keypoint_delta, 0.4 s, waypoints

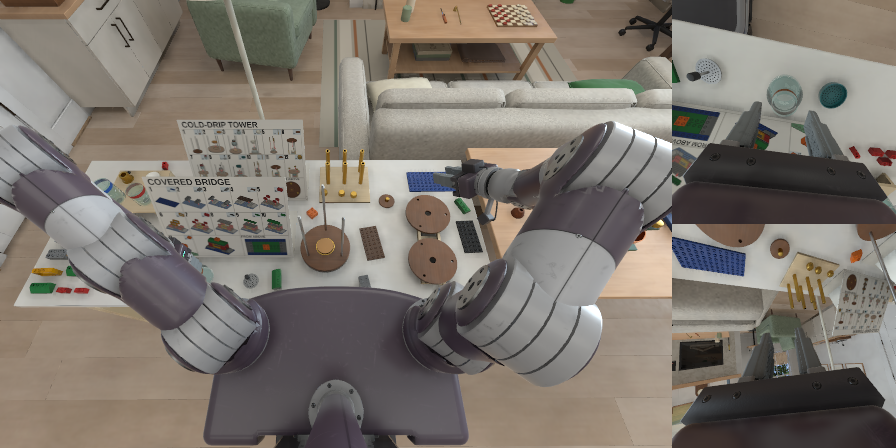R 287 571 449, -39 64 66, -87 -1 -50, 32. L -447 772 264, 1 100 1, -100 1 0, 61. Base. Head 0 62. Camera 1607, 0 88 47, 100 0 0

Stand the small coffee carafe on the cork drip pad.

R500500501499500499499500499 L501518501497500498497501498 B500500500
